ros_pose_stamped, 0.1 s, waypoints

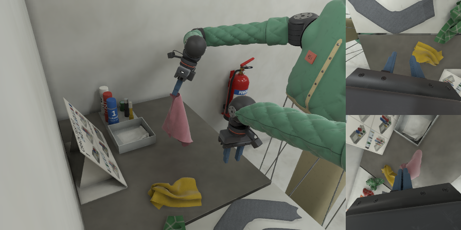R 716 -98 346, 36 4 -93, -43 -88 -21, 2. L 565 216 232, 0 0 -100, 100 8 0, 36. Base. Camera 915 818 838, -17 -82 -55, -98 18 3
right_pose: {position: {x: 0.7159, y: -0.0980, z: 0.3462}, orientation: {x: -0.953, y: 0.240, z: -0.172, w: 0.067}}
right_gripper: {position: 0.0021}
left_pose: {position: {x: 0.5647, y: 0.2159, z: 0.2318}, orientation: {x: -0.677, y: -0.736, z: -0.002, w: 0.000}}
left_gripper: {position: 0.0360}
base: {forward: 0.0000, left: 0.0000, turn_left: 0.000}

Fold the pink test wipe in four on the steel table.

right_pose: {position: {x: 0.7055, y: -0.0795, z: 0.3493}, orientation: {x: -0.960, y: 0.117, z: -0.222, w: 0.120}}
right_gripper: {position: 0.0039}
left_pose: {position: {x: 0.5651, y: 0.2153, z: 0.2316}, orientation: {x: -0.677, y: -0.736, z: -0.002, w: 0.001}}
